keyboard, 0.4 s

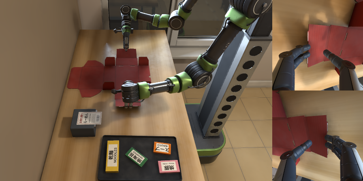R -40 874 1264, 0 96 -27, -5 27 96, 34, tips 0 -24 146, 12 27 147, -12 27 148. L -15 874 775, -3 96 28, -5 -28 96, 34, tips 0 24 145, 12 -27 147, -12 -27 147. Base. Camera 928, 2 72 70, 100 -3 0

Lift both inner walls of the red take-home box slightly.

R> d2 r25 s25 k8 e1 j2 x14 middle 0 -5 -1 L> r26 w25 i7 q1 j3 x15 index 0 1 0 middle 0 4 -1
